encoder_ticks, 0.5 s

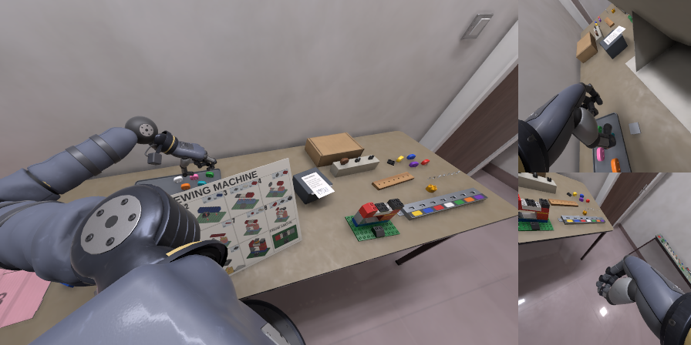R joints 92 97 -75 136 78 -73 41, 396 -361 266, 0 0 -100, 100 0 0, 0, tips 16 43 123, 24 52 125, 6 49 125, -10 42 60, -22 40 55. L joints 102 134 -101 121 103 -62 -38, 255 509 156, 1 0 -100, -93 36 0, 27, tips 16 -18 106, 16 -76 108, 6 -44 74, -10 -40 66, -22 -39 59. Torso joints 627. Base. Head 46 46. Camera 105 57 600, 49 50 -72, 72 -70 0
3096,3154,1194,3593,2941,1214,2513,0,16,43,123,24,52,125,6,49,125,-10,42,60,-22,40,55,3214,3568,898,3428,3221,1345,1621,27,16,-18,106,16,-76,108,6,-44,74,-10,-40,66,-22,-39,59,627,0,0,2048,2570,2570

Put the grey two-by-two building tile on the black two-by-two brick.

3096,3155,1193,3593,2940,1215,2513,0,16,45,123,24,50,125,6,48,124,-10,42,60,-21,40,55,3280,3548,680,3313,3253,1372,1318,27,16,-18,106,16,-76,108,6,-44,75,-10,-40,67,-21,-39,60,628,0,0,2048,2569,2570
